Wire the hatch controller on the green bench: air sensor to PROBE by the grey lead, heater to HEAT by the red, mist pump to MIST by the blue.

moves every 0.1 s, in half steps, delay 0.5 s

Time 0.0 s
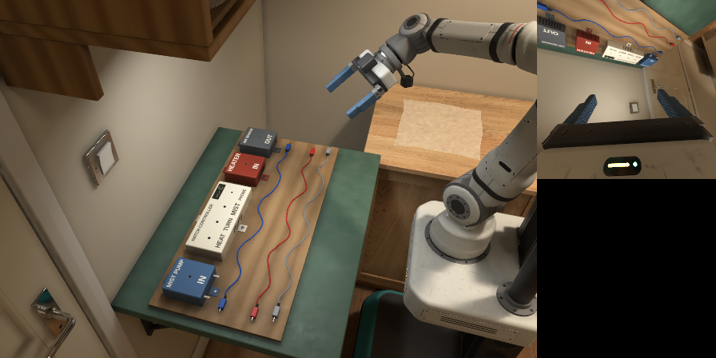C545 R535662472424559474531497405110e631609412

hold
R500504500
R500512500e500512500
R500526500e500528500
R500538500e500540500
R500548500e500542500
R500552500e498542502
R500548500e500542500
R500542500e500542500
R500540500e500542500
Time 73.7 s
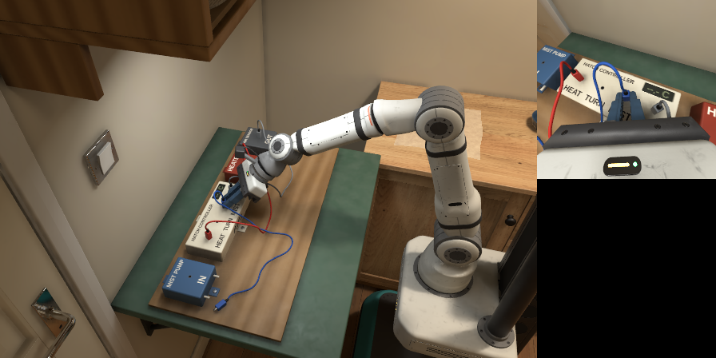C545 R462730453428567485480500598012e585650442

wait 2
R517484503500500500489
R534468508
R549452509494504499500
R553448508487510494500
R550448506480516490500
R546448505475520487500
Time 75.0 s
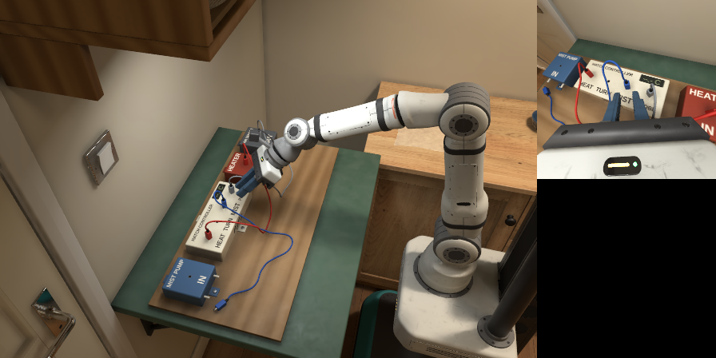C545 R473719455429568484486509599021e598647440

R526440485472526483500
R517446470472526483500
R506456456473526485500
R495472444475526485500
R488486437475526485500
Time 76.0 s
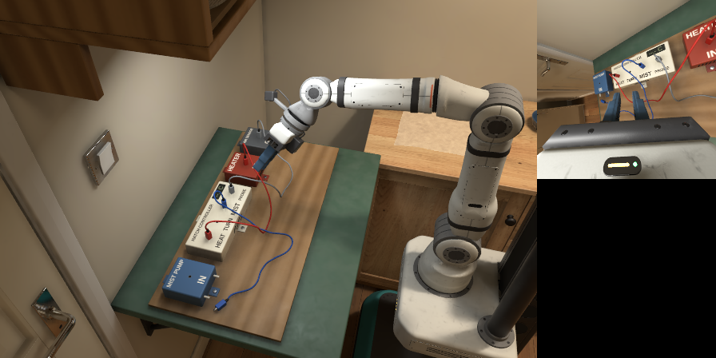C545 R487693447439576476536553577021e611645436

R475506436475528485500
R477508435475528485500
R477508435475528487500
R475508436475528487500
R475506436475528487500
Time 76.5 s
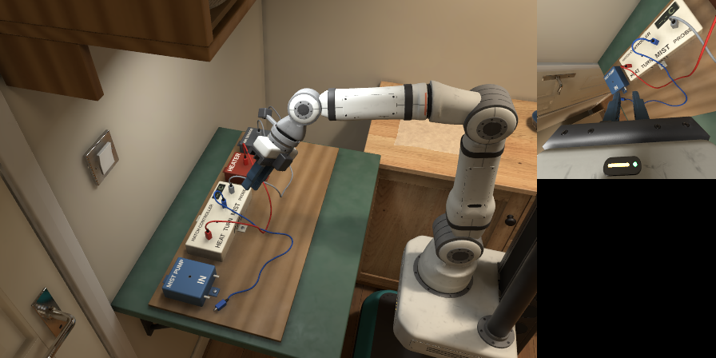C545 R481693428444578473562562549021e605646435

R475506436475528487500
R475506436475528487500
R475508436475530487500
R475512438475530487500
R478518439475528487500
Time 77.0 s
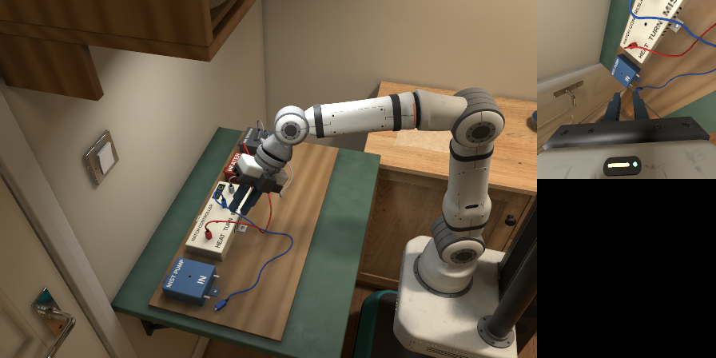C545 R475695411447579469579559517021e597647433

R479528443475528485500
R482540451475528485500
R486550460475526485500
R490558471473526487500
R492564481473528485500
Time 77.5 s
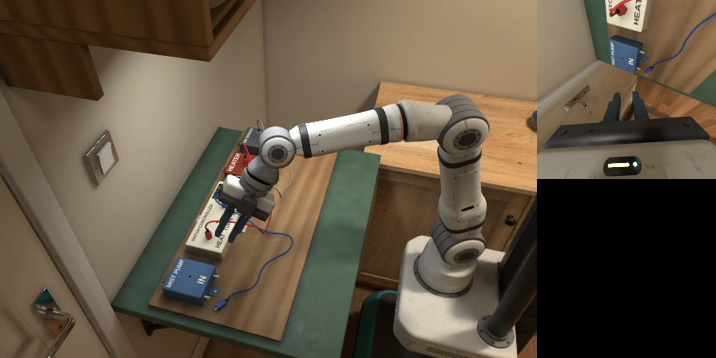C545 R468698395449578465586549483021e589649430

R498564490475528485500
R499564496477526484500
R502562498477524486500
R502554500479522486500
R502544500483518487500
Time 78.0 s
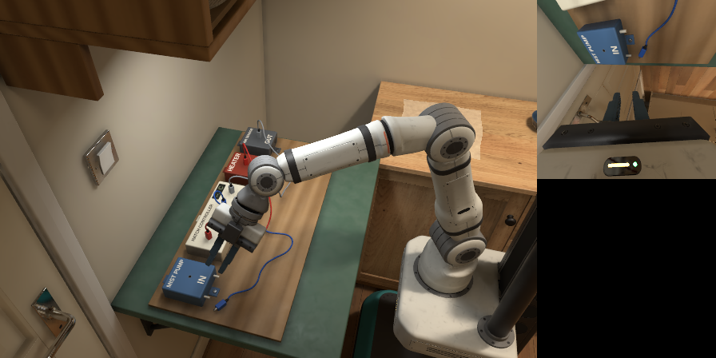C545 R464710384450576459583529453021e583651427

R500536500486514491500
R500530498
R500520500498502498500
R502514500
R500510500
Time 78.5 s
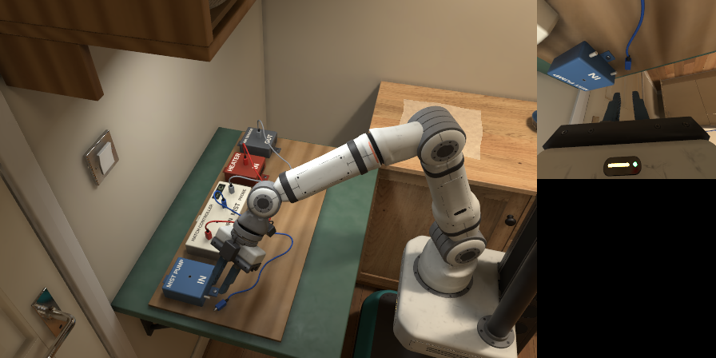C545 R464725383451574454573506432021e579653427

R500506500
hold
hold
R500500500
hold
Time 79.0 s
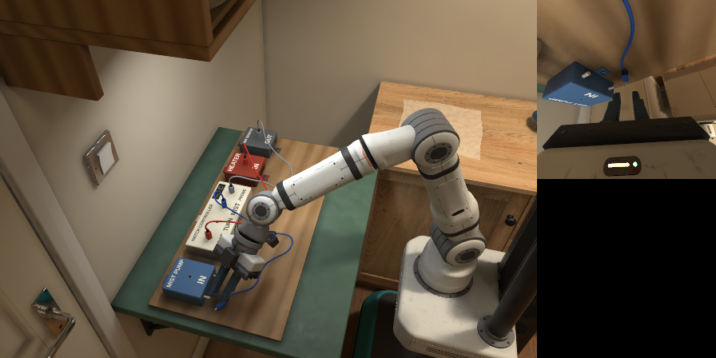C545 R464732383452574453570500429021e577654427

hold
R502514498
R501526496498502500500
R501536496
R502538498500502500500
R502530498
R500520500
R500510502
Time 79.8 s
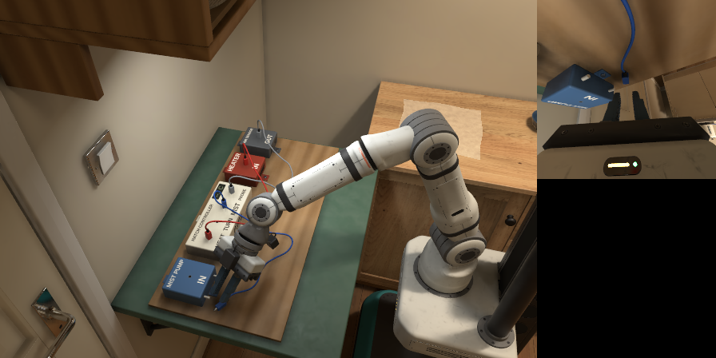C545 R464734383451574453570501429021e576654427

hold
hold
R500502500500500500479
hold
hold
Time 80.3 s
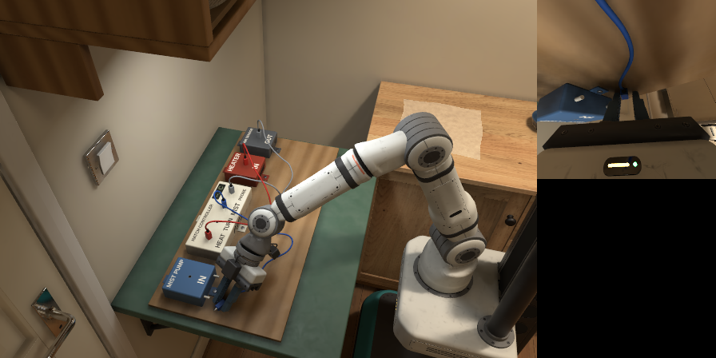C545 R464742382451573453569500428021e573655426

R502502498
hold
hold
R500482500502498502500
R500464500507494505500
R498456500514488509500
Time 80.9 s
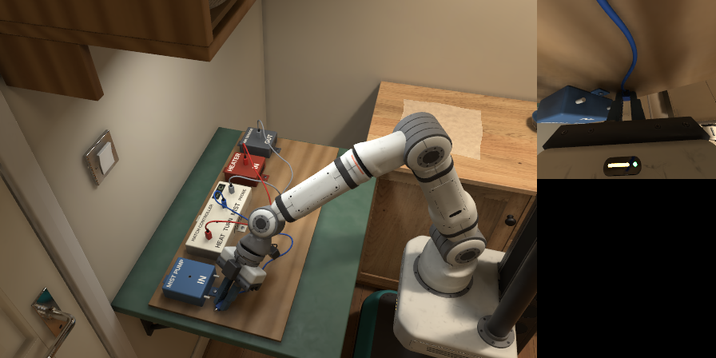C545 R464742383450573453569500428012e573655426

R498464502521484512500
R497468505525482515500
R499468504527480515500
R498466502529478515500
R496466503529478515500
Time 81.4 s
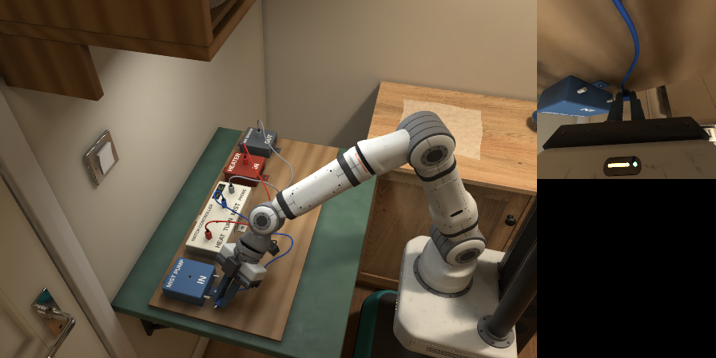C545 R464736382450574455572506431012e576654426

R497466505529478515500
R497466505529478513500
R497468505529476513500
R495468505529476513500
R493466507529476511500
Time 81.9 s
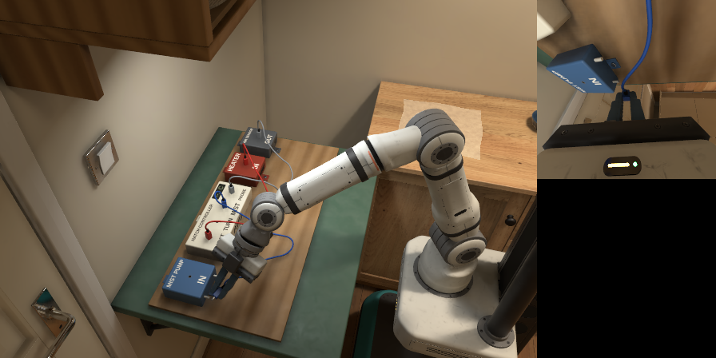C545 R464729383448577463580529447012e579653426

R493466507529478511500
R491468508529476511500
R489468508529476511500
R485470509528476509500
R486470511528476509500
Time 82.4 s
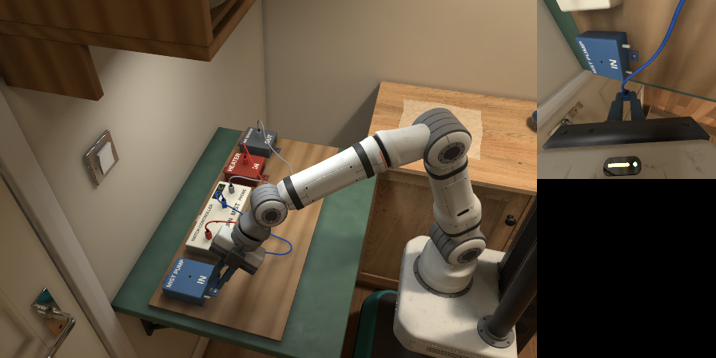C545 R462719385445579473583551478012e582652425

R482472512529476511500
R480474514531476510500
R476476515530476508500
R475478517530476506500
R473484518530476508500
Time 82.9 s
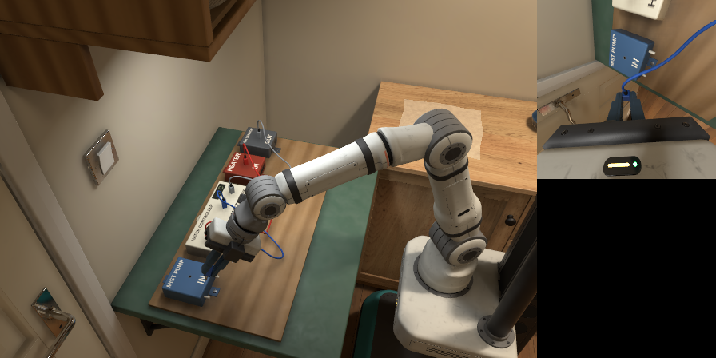C545 R460712386442579481580560507012e582652424

R473488518530478508500
R473496518530478508500
R473508520530478506500
R477518517532478506500
R484524513532478506500
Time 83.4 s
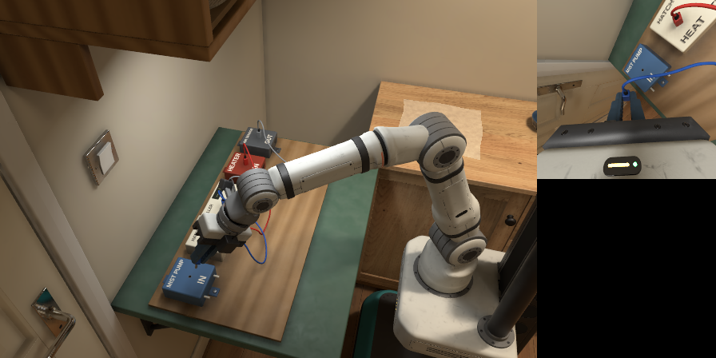C545 R453705391439578490569559543012e578654423

R489528508532478506500
R493530507533478504500
R495530505533480504500
R497530505533480504500
R499530504533480502500
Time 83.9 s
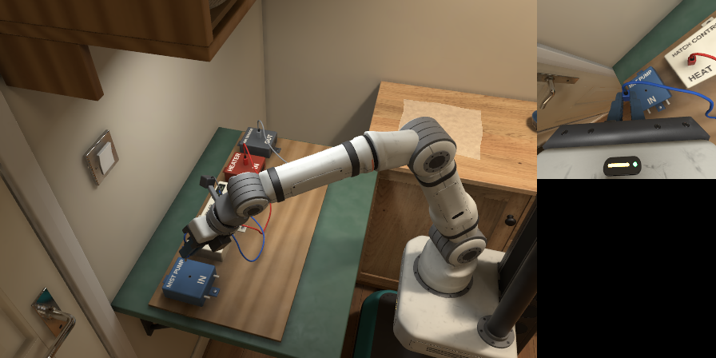C545 R447708395435576499554547570012e574656422

R498530502533480502500
R498528502533482502500
R500526502531484500500
R500522502524488499500
R500518502518490498500
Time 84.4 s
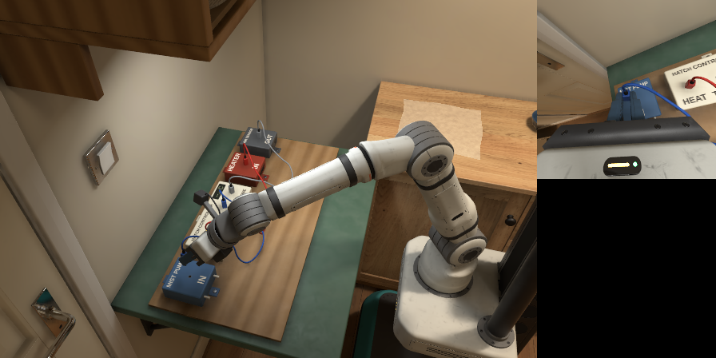C545 R446715396432573508539527588012e573656420

R500516502510494500500
R500518502
R502516500
R500512500
hold
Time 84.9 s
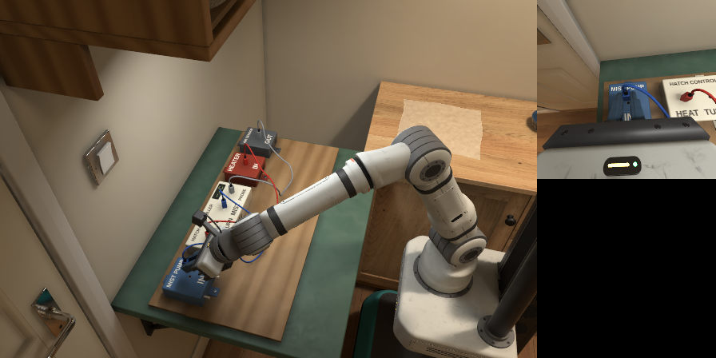C545 R446722397430569517525502597012e571658418

R500502500
hold
hold
hold
R502502500
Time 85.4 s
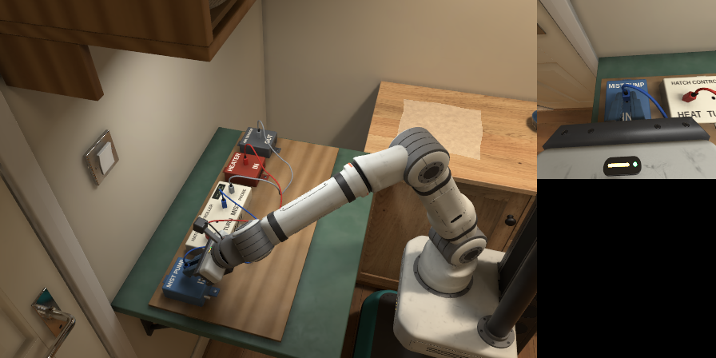C545 R446726397429568517524500597012e570658418

R502506500502500500500
R504508497
R502512498
R502512500
R500512500
R502512500
R502516500
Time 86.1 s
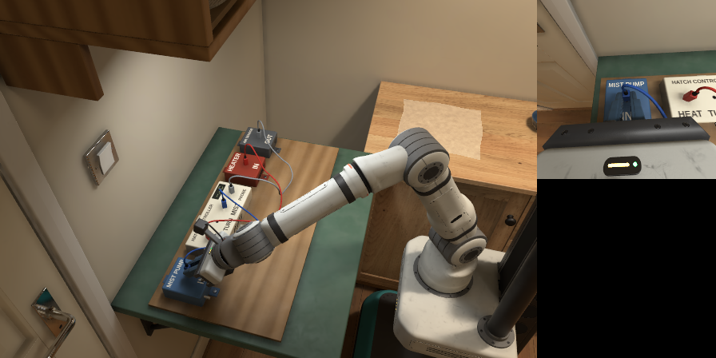C545 R446727397429568518524500597012e570658417

R502518500
R502520500
R502524500
R502524500
R502522500
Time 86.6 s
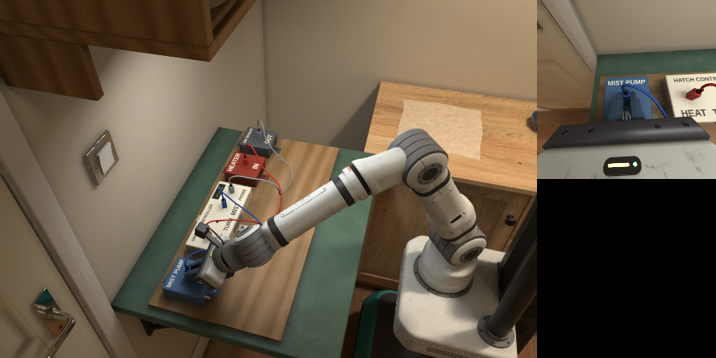C545 R446729396428568518524500597012e569659417

R502514500
R502510500
R502504500
R502500500
R502498500
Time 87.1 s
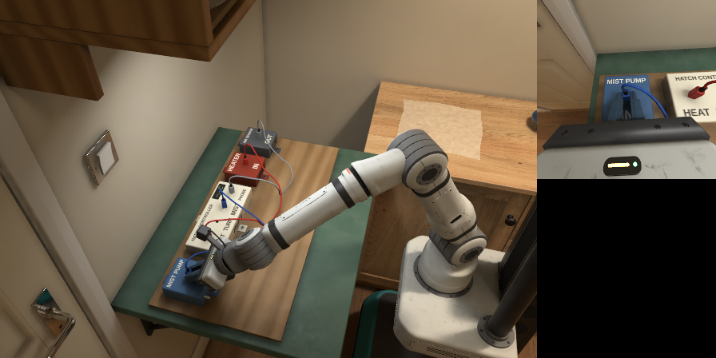C545 R446731396428567518524500597012e569659417

R502496500
hold
hold
R502496500500498500520
hold
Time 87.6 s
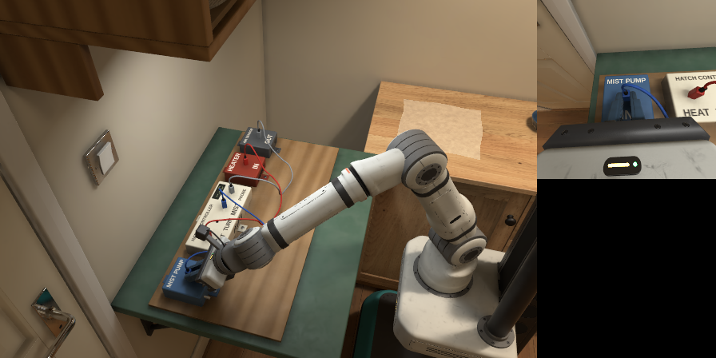C545 R446730396429568518524500597012e569659417

R502496500500500500500
hold
hold
hold
R506496499
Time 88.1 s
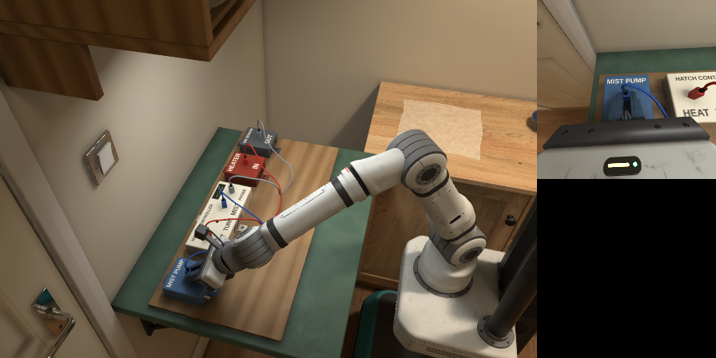C545 R446730396429568517523500597020e569659417

R520482496
R537464491
R553448488500498500500
R562436486500494498500
R569428488499492494500
R570422492498490492500
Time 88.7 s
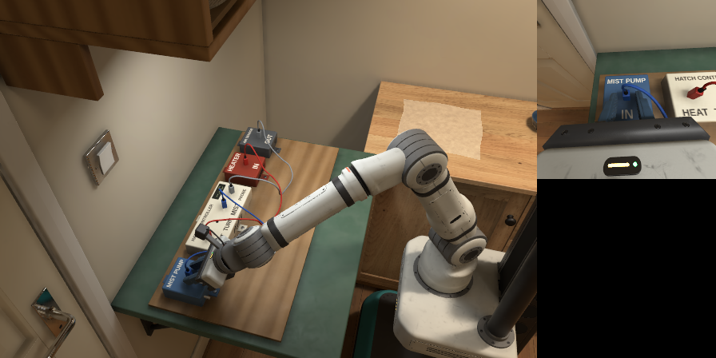C545 R446730396429568518524500597032e569659417

R567420499498488492500
R564420504498488492500
R558426507498490492500
R548436507499490494500
R538450507499492496500
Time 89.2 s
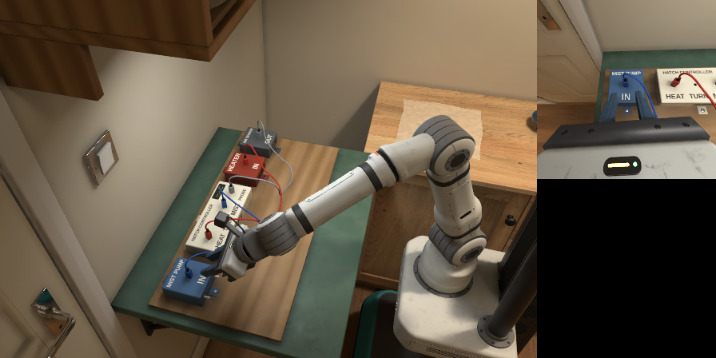C545 R462714394430570514520500598032e587650422

R527464505499494496500
R515482503
hold
R498500500
hold
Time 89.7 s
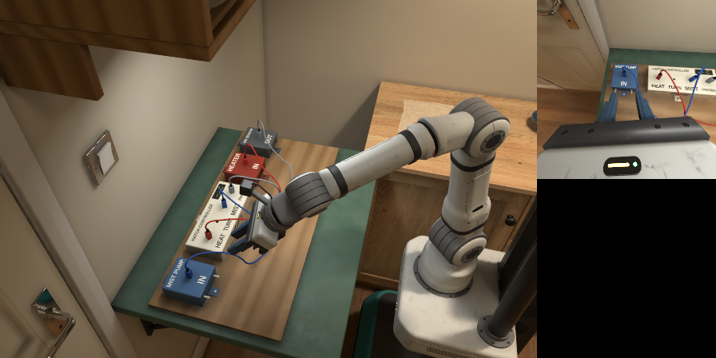C545 R477695395433574507510500600032e602646428

hold
hold
hold
hold
hold
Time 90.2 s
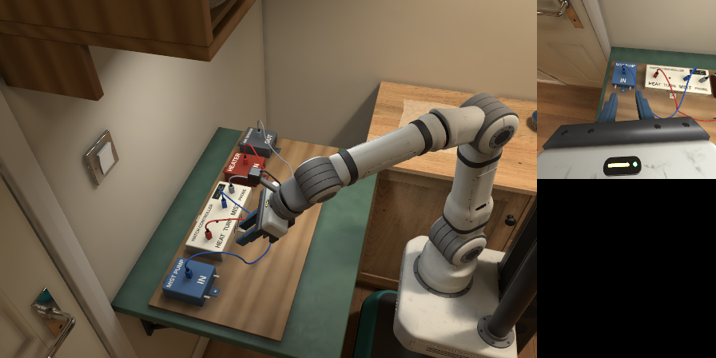C545 R479692396433574505508500600032e604646429

hold
hold
hold
hold
hold
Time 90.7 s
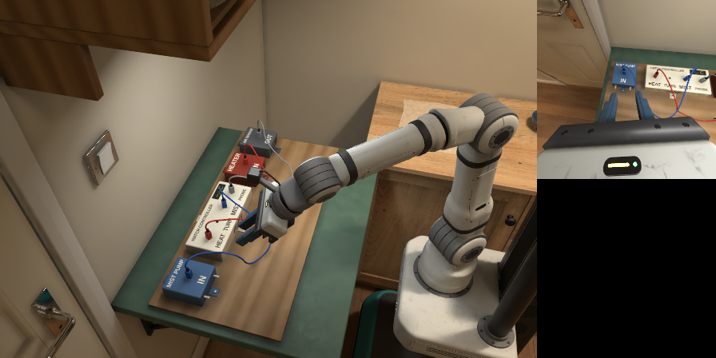C545 R479692396433574506508500600032e603646429

hold
hold
hold
hold
hold
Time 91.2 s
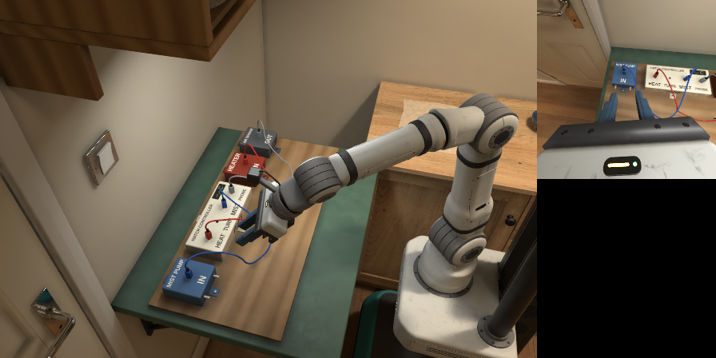C545 R479692396433574506508500600032e603646429

done
